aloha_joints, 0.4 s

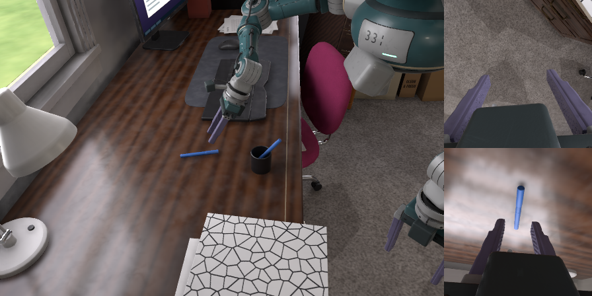R joints 68 57 -94 101 41 -68 -89, 416 -312 844, 43 -27 -86, 53 85 0, 36. L joints 63 48 -62 76 71 -92 23, 397 295 878, 0 0 -100, 0 -100 0, 80. Torso joints 558. Camera 872 387 1486, -44 -63 -64, -78 62 -7
[1.095, 0.830, -1.087, 1.319, 1.237, -1.605, 0.406, 1.00, 1.190, 0.996, -1.640, 1.771, 0.709, -1.195, -1.546, 0.46, 0.558]

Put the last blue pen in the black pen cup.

[1.096, 0.831, -1.087, 1.319, 1.237, -1.605, 0.406, 1.00, 1.164, 0.978, -1.648, 1.732, 0.682, -1.163, -1.534, 0.46, 0.558]
